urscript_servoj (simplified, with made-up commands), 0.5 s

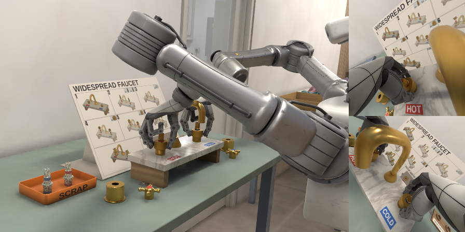R joints 104 65 -86 114 -98 59 -127, 556 -97 108, -1 -2 -100, 91 40 -2, 37, tips 14 23 134, 26 75 135, 7 78 135, -11 45 63. L joints 112 55 -92 113 -101 84 -76, 557 108 109, -1 -2 -100, -92 -40 1, 38, tips 14 -24 134, 26 -79 135, 6 -78 135, -11 -45 63. Torso joints 555. Base. Camera -111 996 428, 56 -80 -21, -81 -58 5
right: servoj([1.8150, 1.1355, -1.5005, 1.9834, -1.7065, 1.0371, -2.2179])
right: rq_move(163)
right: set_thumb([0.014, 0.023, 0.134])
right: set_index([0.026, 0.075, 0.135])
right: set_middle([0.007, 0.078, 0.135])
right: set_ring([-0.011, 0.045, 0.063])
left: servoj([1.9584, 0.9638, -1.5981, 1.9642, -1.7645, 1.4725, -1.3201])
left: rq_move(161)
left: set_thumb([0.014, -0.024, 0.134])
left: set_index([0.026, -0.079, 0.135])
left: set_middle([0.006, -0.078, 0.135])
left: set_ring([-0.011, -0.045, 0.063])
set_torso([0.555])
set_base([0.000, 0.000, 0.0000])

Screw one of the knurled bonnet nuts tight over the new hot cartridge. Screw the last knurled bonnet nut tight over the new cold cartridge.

right: servoj([1.7649, 1.1780, -1.4911, 1.9478, -1.5786, 0.9109, -2.5444])
right: rq_move(211)
right: set_thumb([0.015, 0.038, 0.131])
right: set_index([0.024, 0.067, 0.134])
right: set_middle([0.007, 0.072, 0.133])
right: set_ring([-0.011, 0.044, 0.068])
left: servoj([1.9821, 0.8926, -1.6229, 1.9070, -1.7132, 1.5910, -1.1348])
left: rq_move(174)
left: set_index([0.026, -0.073, 0.135])
left: set_middle([0.006, -0.073, 0.136])
left: set_ring([-0.011, -0.043, 0.071])
set_base([0.000, 0.000, -0.0003])
